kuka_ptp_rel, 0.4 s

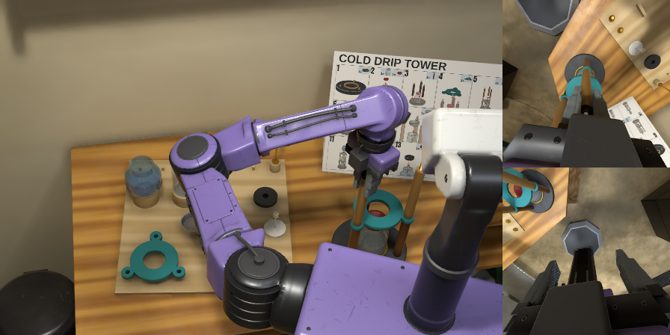R joints 146 42 68 122 101 104 -142, 343 -109 409, 0 0 -100, 0 -100 0, 94. L joints 81 42 109 110 -44 -132 -102, 457 130 278, 0 0 -100, 61 80 1, 19. Torso joints 816. Base. Camera -529 100 1377, 65 17 -74, 28 -96 2

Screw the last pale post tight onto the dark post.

R: PTP_REL {A1 0.21, A2 -0.09, A3 0.04, A4 -0.45, A5 0.08, A6 0.47, A7 -0.49}
L: PTP_REL {A1 2.41, A2 0.58, A3 -2.22, A4 -0.14, A5 -0.14, A6 2.64, A7 6.50}
L: GRIP(33.8)
SET_torso({t1 -3.0})
